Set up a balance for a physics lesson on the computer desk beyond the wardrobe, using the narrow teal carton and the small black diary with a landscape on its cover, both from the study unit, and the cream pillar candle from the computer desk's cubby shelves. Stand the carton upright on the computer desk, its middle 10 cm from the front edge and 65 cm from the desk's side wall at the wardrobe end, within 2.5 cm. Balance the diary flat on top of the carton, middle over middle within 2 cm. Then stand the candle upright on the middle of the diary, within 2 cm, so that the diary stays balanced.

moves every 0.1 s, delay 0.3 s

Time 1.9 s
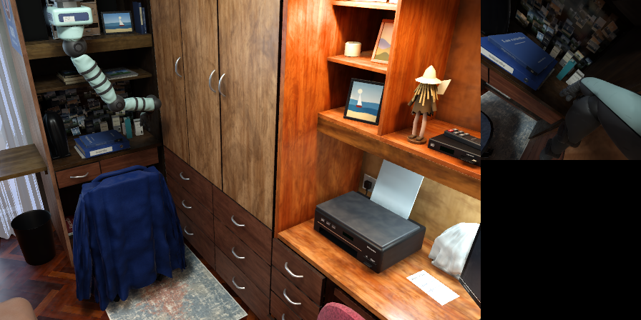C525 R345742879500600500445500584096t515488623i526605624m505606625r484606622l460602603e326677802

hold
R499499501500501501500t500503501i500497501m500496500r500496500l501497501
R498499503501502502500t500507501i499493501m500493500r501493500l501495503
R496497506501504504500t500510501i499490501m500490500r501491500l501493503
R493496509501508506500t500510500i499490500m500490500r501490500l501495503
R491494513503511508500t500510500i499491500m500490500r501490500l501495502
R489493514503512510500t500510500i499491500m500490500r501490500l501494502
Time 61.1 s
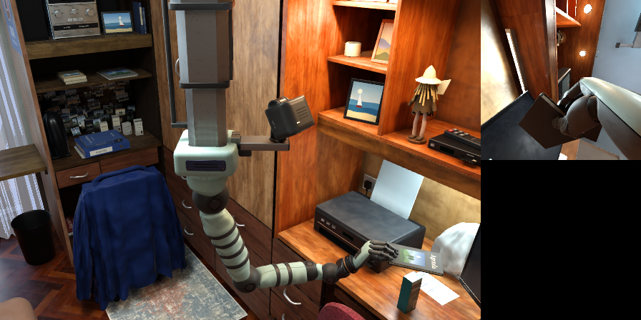C525 R634733532594497467503401515006t515536624i521558626m505556625r489553621l471552610e505753528

R503511500
hold
R500501500
hold
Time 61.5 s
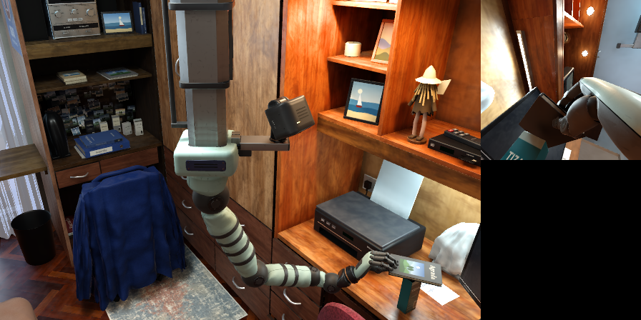C525 R637745534594497467503401515006t515536624i521558626m505556625r489553621l471552610e512750531

hold
R500503500
R500507500
R500509500
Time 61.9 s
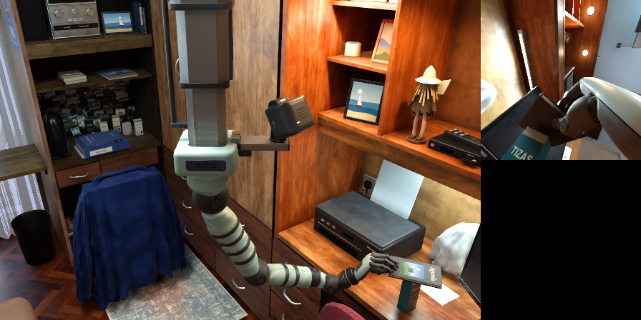C525 R637747534594498467503401515006t515536624i521558626m505556625r489553621l471552610e513749531

R500508500
R500506500
R501505500t502526489i499482492m500491495r500494497
R500503500t500509498i500494498m500497499r500498499
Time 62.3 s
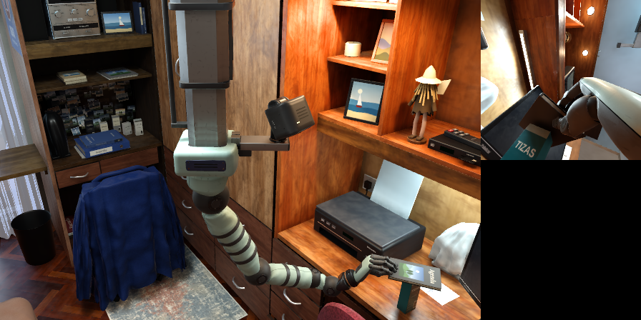C525 R637749534594498467503401515006t515536624i521558626m505556625r489553621l471552610e515749532

Rt500499500i500501500m500501500r500501500
R500501500l500501500
Ri500501500m500501500r500501500l500502500
Rt500500499
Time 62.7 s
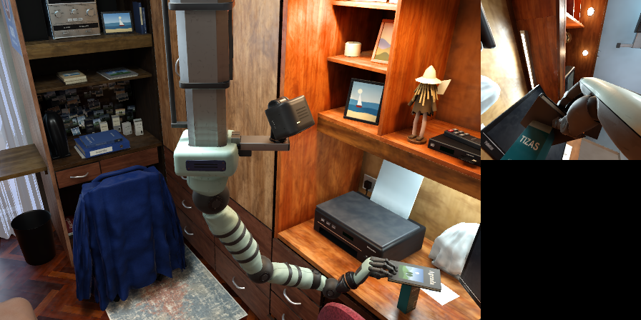C525 R637751534594497467503401515007t515535624i521558626m505556625r489553621l471552610e517748533

Rt500498500i500502500m500503500r500502499l499503500
Rt500494500i501506499m500507499r499509500l498507500
Rt500492500i501510499m500510499r499513500l498511500
Rt500492500i501510499m500509500l497514500
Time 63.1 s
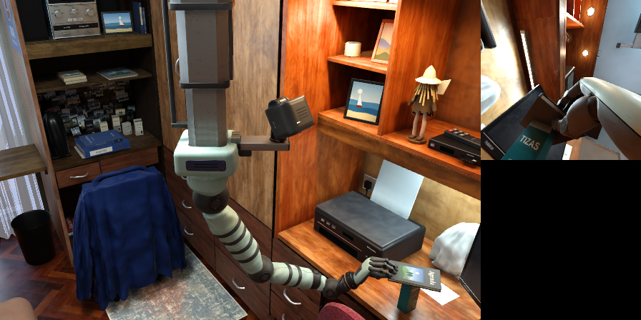C525 R637751534594497467503401516011t515534624i522560626m505558626r488556622l471553610e517747533

Ri500505500r499506500
Ri500501500
Ri500499500
hold
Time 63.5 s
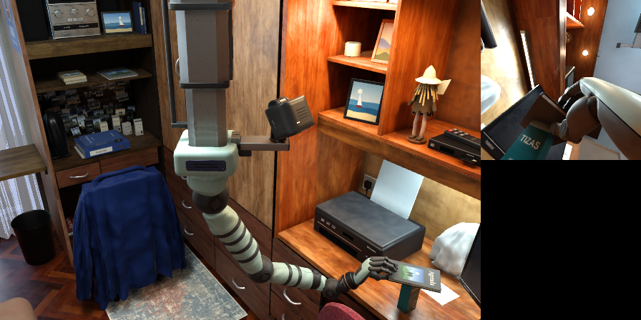C525 R637752534594497467503401515028t515526624i523570625m505568625r487568622l468565610e517747533

hold
R495500502
R488500504
R476501507
R468500510t500498500i500502500m500502500r500503500l499503500
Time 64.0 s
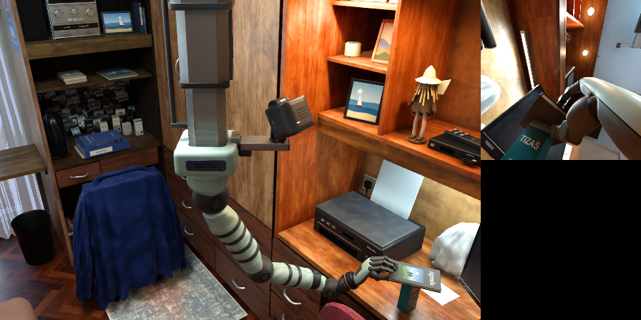C525 R637752534594497467503401515032t515523624i523570625m505570625r487570622l467570610e517747533

R465497512t500494500i500505500m500506500r499506500l499506500
R469490511t500491500i501508500m500509500r499509500l498509500
R479477508t500490500i501510500m500510500r499510500l498508500
R487464506501500500500t500489500i501511500m500511500r499510500l499507500
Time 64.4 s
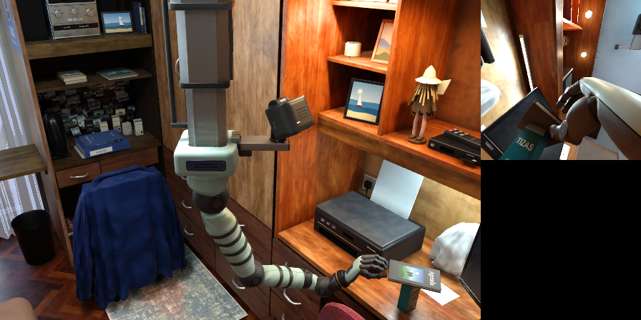C525 R628752537594498467503401515033t515523624i523571625m505570625r487571622l467571610e507752531

R490456511503497501500t500489500i501511500m500511500r499510500l498510499
R490454519505493503500t500489500i501510500m500511500r499511500l498510498
R489458528507489505500t500489500i501510500m500510500r499511500l498509497
R489463534508487505500t500489500i501509501m500510500r499511500l498509497
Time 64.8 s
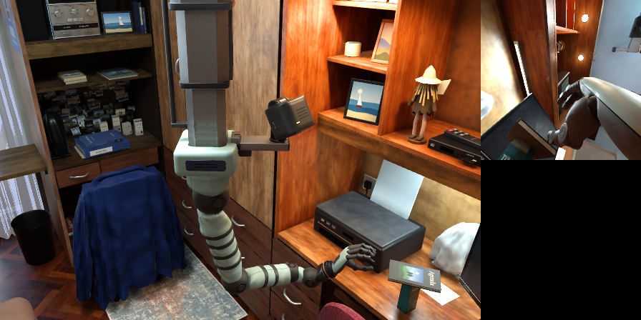C525 R618742541594498467503401515056t515511624i524583625m505583625r486583622l465582610e494755528

R488465536509486506500t500489499i501510500m500511500r499510500l498509496
R489465536510486506500t501491499m500510500r499509500l498507497
R489466536510486506500i501505499
R490466536510486506500t500497499
